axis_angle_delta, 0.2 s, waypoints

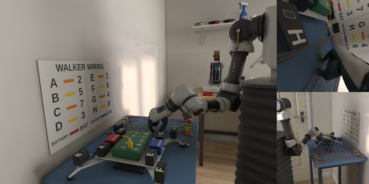R 385 -391 20, -24 -39 -89, 85 -53 0, 11, tips 15 28 125, 15 65 126, 7 44 75, -10 40 66, -21 39 60. Base. Camera 881 144 324, -59 -79 -16, -80 60 -4

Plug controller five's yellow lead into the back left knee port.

position: 0.1 0.1 0.5; gripper: 1.1; thumb: 0.0 0.0 0.0; index: 0.0 0.0 0.0; middle: 0.0 0.0 0.0; ring: 0.0 0.0 0.0; little: -0.1 0.0 -0.1
base: 0.0 0.0 0.0
